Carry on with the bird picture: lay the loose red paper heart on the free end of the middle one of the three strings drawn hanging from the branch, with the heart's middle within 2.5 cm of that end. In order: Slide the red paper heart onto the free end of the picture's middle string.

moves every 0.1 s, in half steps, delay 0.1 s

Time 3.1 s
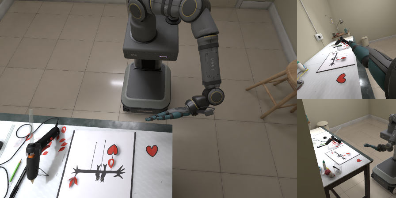C564 R518647281471547416405494529023t546587563i522619584m503626589e538591379

R531548451513456480500e480488482
R526544462513456480500e481480489
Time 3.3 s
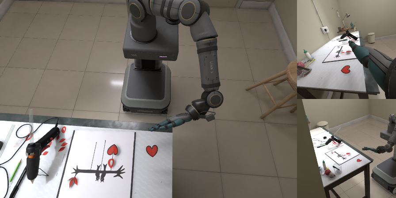C564 R521651277481550415402497520023t546587563i522619584m503626589e536591377

R519538474512458482500e484476496
R511534483511460483500e485472499
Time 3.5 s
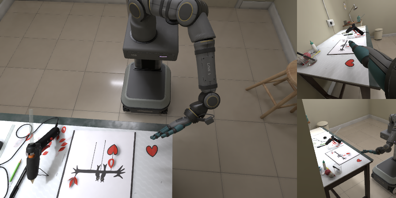C564 R524655273498555416400503505023t546587563i522619584m503626589e535589377

R506526494510466485500e485472499
R500520500508474489500e485474499
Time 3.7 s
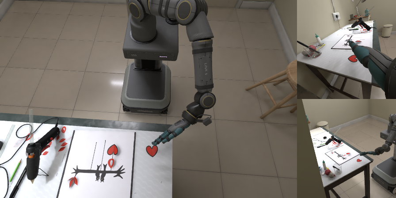C564 R525658272509557418400507494023t546587563i522619584m503627589e534587377

R499512502507482492500
R497506501
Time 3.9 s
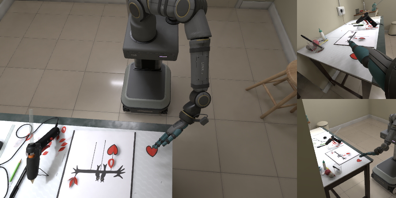C564 R525660273515558420401510489023t546587563i522619584m503627589e533585377

Ri500501499
hold
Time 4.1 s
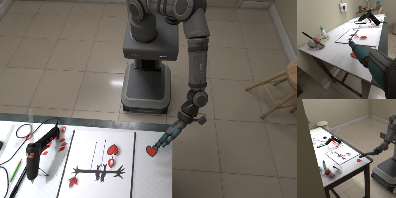C564 R525660273517559421401511487023t546587563i522619584m503627589e532585377

Ri500502498
hold
hold
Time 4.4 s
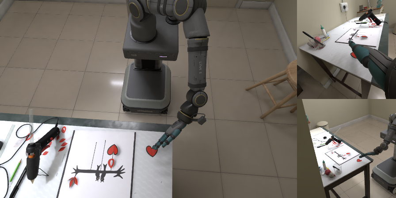C564 R525660273517559421401511487024t546587563i523621581m503627589e532585377

Ri500501499
R497498501
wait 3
R497500501
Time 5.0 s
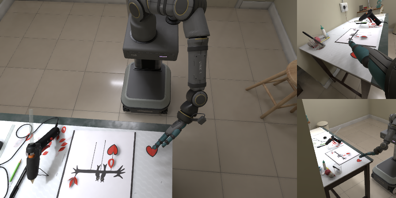C564 R525660273517559421401511487024t546587563i523621581m503627588e532585377

R497504501
R496508503
R495512502
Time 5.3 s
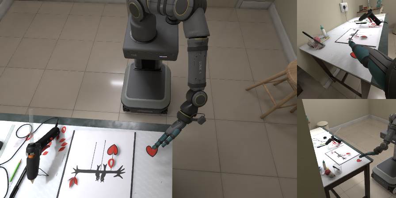C564 R525660273517559421401511487024t546587563i523621581m503627588e533585377

R494514503
R494514503
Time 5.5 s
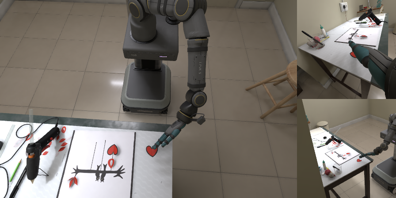C564 R525662273517559421401511487025t546587563i523621581m503627588e533586377

R496514503
R496514503
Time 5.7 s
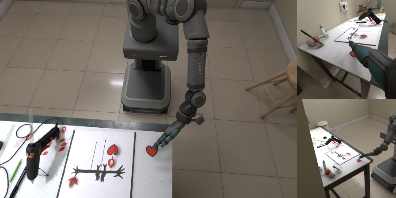C564 R524663273517559421401511487025t546587563i523621581m503627588e533586377

R497514501
R497512501
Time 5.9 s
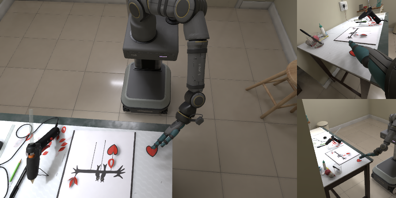C564 R524664274517559421401511487025t546587563i523621581m503627588e534587376

R498510499
R498508499
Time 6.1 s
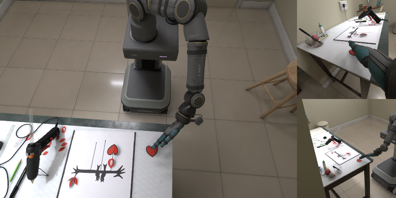C564 R524665274517559421401511487025t546587563i523621581m503627588e534588376

R498508499m500502497
R499508502
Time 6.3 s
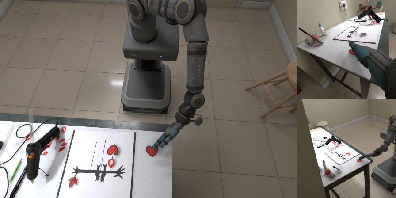C564 R524666273517559421401511487025t546587563i523621581m503627588e534588376

R499508502
R499508502
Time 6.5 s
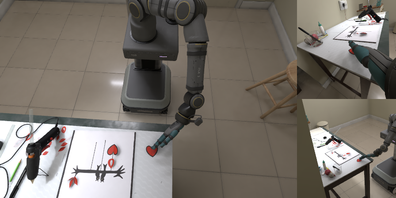C564 R524667274517559421401511487024t546587563i523621581m503627588e534589376

R498508499
R498508499
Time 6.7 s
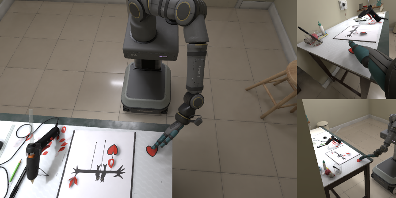C564 R524667274517559421401511487024t546587563i523621581m503627588e534589376

R498508499
R498510499
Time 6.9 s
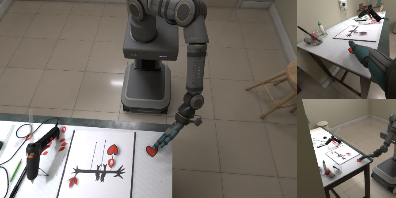C564 R524668274517559421401511487025t546587563i523621581m504627588e534590376

hold
R498498499m498502497
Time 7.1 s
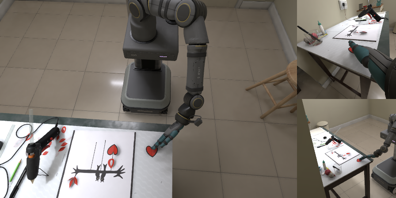C564 R524669274517559421401510487025t546587563i523621581m506628587e534591375

Rm497502496
Rm496502496
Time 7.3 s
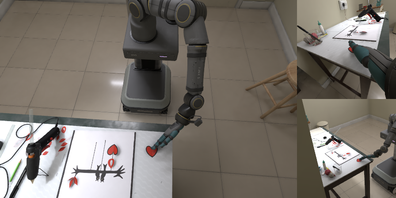C564 R524668274517559421401510487025t546587563i523621581m505628587e534590376

Rm497501497
Rm497500498
Rm497503495
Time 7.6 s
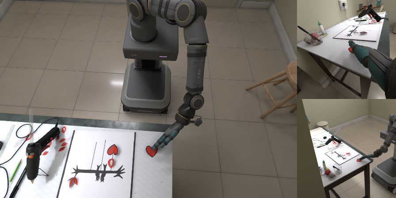C564 R524668274517559421401511487025t546587563i523621581m504627588e534590376

R497500501m497503494
R490502506501502498500m497503494
R478502511501506498500m497503493
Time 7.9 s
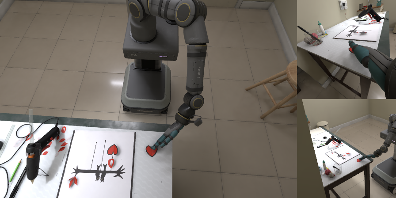C564 R524668274517559421401511487025t546587563i523621581m504629586e534590376

R464502517501510498500m497503493
R452502517501512498500m498503493
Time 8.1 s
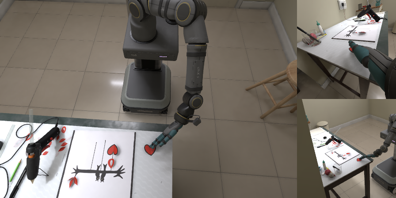C564 R522668275515559421401511489026t546587563i523621581m503630583e534589376

R443502517501510498500m498501496
R440500513503508499500m499503495
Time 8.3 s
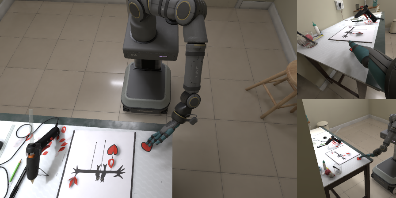C564 R517669276513559420401511493027t546587563i523621581m502632579e534588376

R448500508m499500499
R457498504m500498503
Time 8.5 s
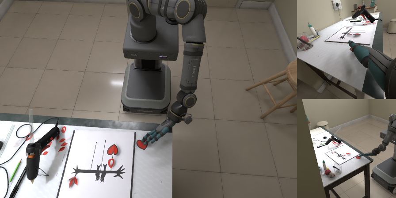C564 R512669278511560421401511494027t546587563i523621581m502633577e533587376

R472498501m501497507
R484498500m501497508
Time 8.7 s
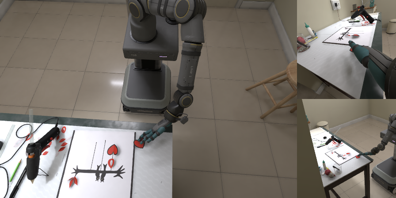C564 R510668278511560421401511495027t546587563i523621581m503631580e533587376

Rm501497506
Rm501496505
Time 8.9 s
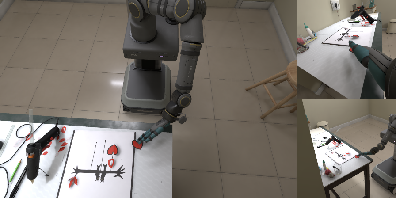C564 R509668278511560421401511495026t546587563i523621581m504631583e533587376

Rm500496504
Rm499497503
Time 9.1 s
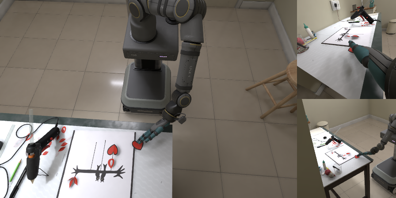C564 R509668278511560421401511495025t546587563i523621581m505629585e533587376

hold
Rm498498503
R500496500
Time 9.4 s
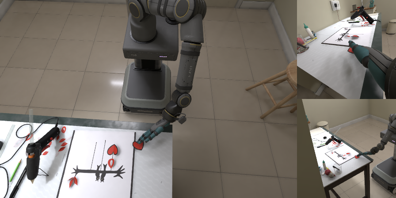C564 R509668278511560421401511495025t546587563i523621581m505629586e533587376

R500486500m497498502
R493478496498500499500m497499501
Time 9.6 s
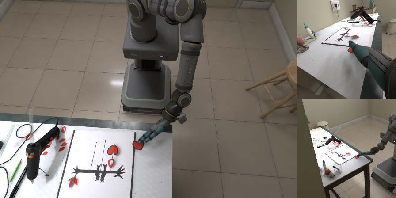C564 R509667278511560421401511495025t546587563i523621581m503627588e533587376

R481474492
R468478487m500501498
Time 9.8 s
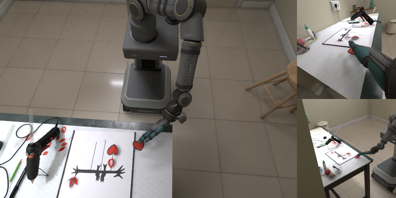C564 R508665277511560420401511495025t546587563i523621581m502628587e532585376

R461486483m501501498
R465498485
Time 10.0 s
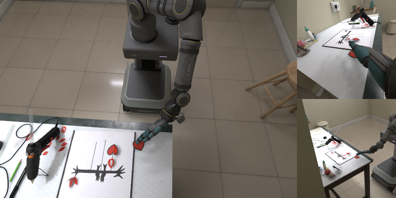C564 R506664276511560420401511495025t546587563i523621581m503628586e531585376

R476508489
R489514496
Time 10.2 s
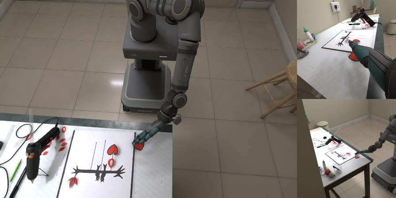C564 R503665275511560420401511495025t546587563i523621581m503628585e531585375

R496516498
R497516501
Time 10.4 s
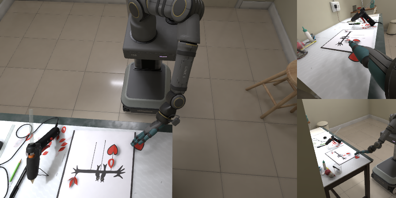C564 R503666275511560420401511495025t546587563i523621581m503628585e531586374

R500516500
hold
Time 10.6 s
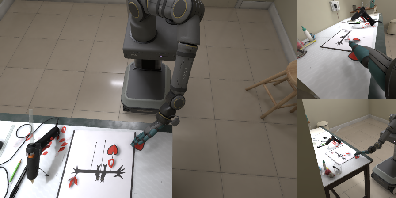C564 R503668275511560420401511495025t546587563i523621581m504629585e531588374

R500506500m500499501
Rm499499501
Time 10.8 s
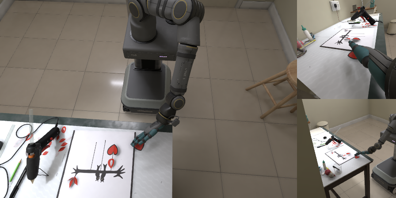C564 R503668275511560420401511495026t546587563i523621581m505629585e531588374

hold
Rm497499502
hold
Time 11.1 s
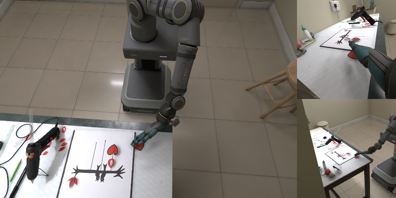C564 R503668275510560420401510495026t546587563i523621581m506629585e531588374

hold
R498496499m496499501
R498492499m496499501
R501488498
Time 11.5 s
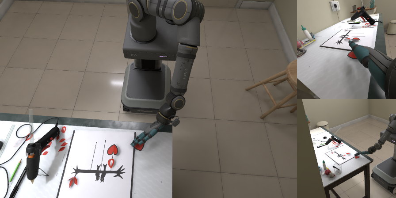C564 R503668275510560420401510495026t546587563i523621581m505629585e531588374

R505486498m497499501
R509490500
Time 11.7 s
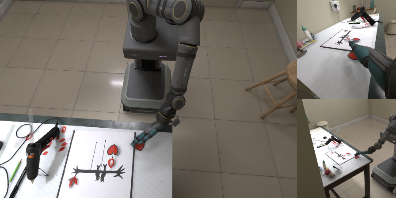C564 R503667275511560420401511495025t546587563i523621581m502629585e531587374

R512496500m501500500
R509504500
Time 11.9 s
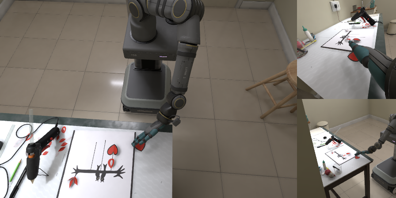C564 R504666275511560420401511495025t546587563i523621581m502628586e531586374

R504510500m502501500
R500512500
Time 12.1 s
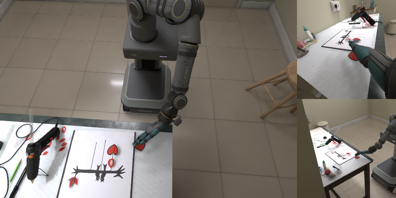C564 R505667275511560420401511495025t546587563i523621581m503629586e531587374

R500512500
R498508499m499500500
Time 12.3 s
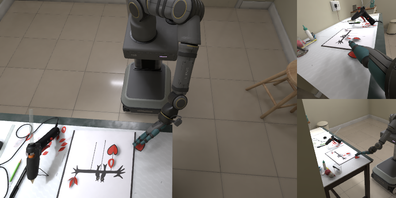C564 R505668275511560420401511495026t546587563i523621581m505630585e531588374

R498506499m498499501
hold
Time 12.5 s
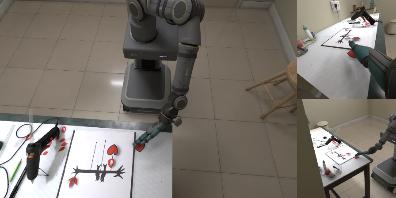C564 R505668275510560420401510495026t546587563i523621581m506630584e531588374

hold
R493502501m496499500
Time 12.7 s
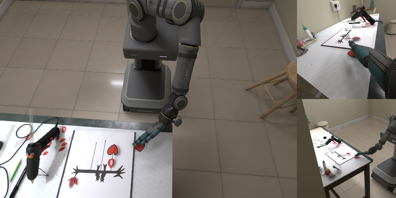C564 R505668275510560420401510495026t546587563i523621581m506630584e531588374

R487502502499502497500m496499501
R480502507m495497502
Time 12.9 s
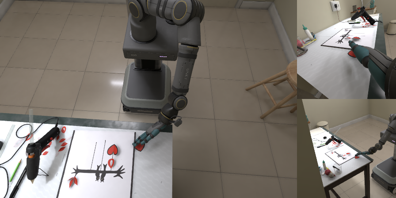C564 R504668275510559420401510495026t546587563i523621581m506630584e531588374

R475502509501504498500
R471502512501504498500m494498502
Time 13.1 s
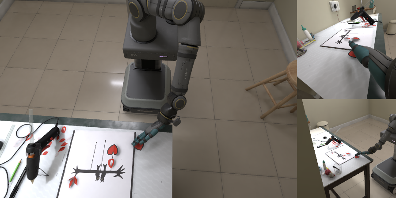C564 R503668276510559420401510496025t546587563i523621581m506628586e532588374

R471504512501506498500m494498502
R479504509m493499501
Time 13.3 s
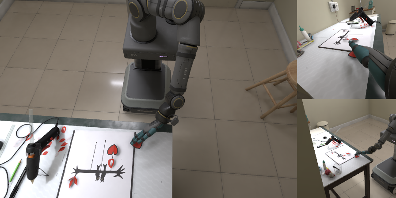C564 R500668277508560420401510497024t546587563i523621581m506627587e532588374

Rm493498502
Rm492499501
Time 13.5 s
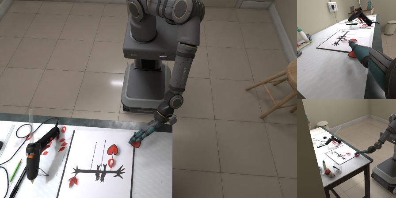C564 R499668277508560420400510498024t546587563i523621581m506626587e532588374

hold
Rm491500501
Rm490500500
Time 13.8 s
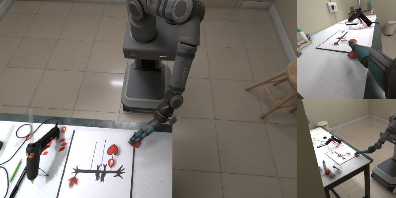C564 R499668277507560420400509498024t546587563i523621581m506627588e532588374

R496498500m490500500
R496490500m490501498
R498484499m490502498
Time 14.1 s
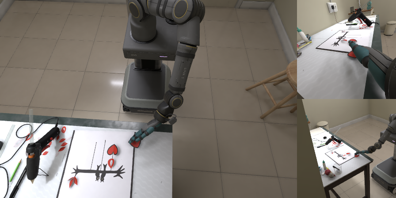C564 R499668277507560420400509498024t546587563i523621581m505627588e531587374

R503482499m491502497
R511486497
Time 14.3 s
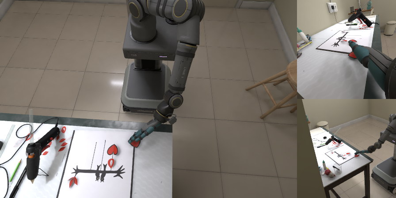C564 R499667277508560420401510498026t546587563i523621581m499629585e531586375

R519494494m499501498
R522502494m503502498e503506499
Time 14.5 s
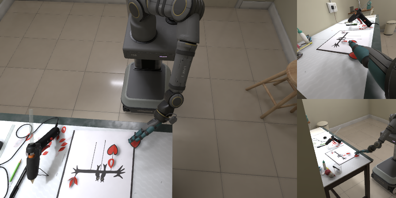C564 R500665277508560420401510498025t546587563i523621581m495628587e530585375

R516510495m507502498e507512499
R505514498m507502498
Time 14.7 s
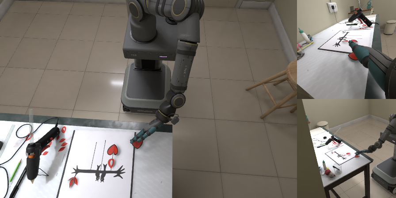C564 R502666277508560420401511498025t546587563i523621581m498628586e531586375

R500516500
R497514501
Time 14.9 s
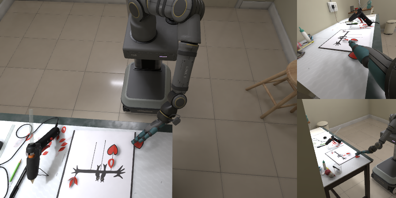C564 R503667276508560420401511498025t546587563i523621581m504629586e531587374

R498510499m500501499
R498506499
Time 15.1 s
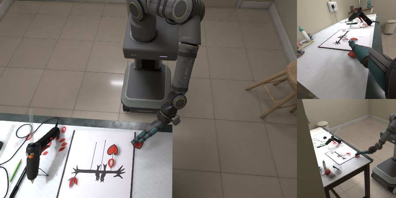C564 R503668276508560420401510498026t546587563i523621581m506629586e532588374

Rm497500499
Rm496500499
